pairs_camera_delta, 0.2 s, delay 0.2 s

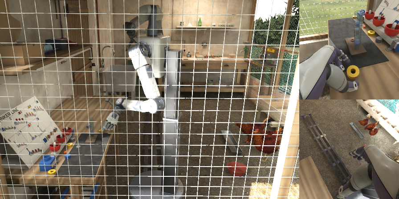R -143 -409 1983, -34 82 47, 81 1 58, 96, tips 15 -12 123, 21 106 124, 4 106 125, -13 107 122, -28 104 102. L -320 204 1622, -58 80 15, -5 -22 97, 35, tips 15 -12 125, 15 -81 126, 6 -44 74, -10 -40 66, -21 -39 59. Base. Camera 1571, 1 -95 -31

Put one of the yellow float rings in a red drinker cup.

R: position x=+1 y=+0 z=-1 | L: position x=-5 y=+7 z=+1 rotation rx=+0.2 ry=+0.1 rz=+0.0 grip=-5 thumb thumb_x=+0 thumb_y=-3 thumb_z=+0 index index_x=+0 index_y=+4 index_z=+0 middle middle_x=+0 middle_y=+0 middle_z=-1 ring ring_x=+0 ring_y=-1 ring_z=+0 little little_x=+0 little_y=+0 little_z=+1 | base forward=+0 left=+0 turn_left=+0.0
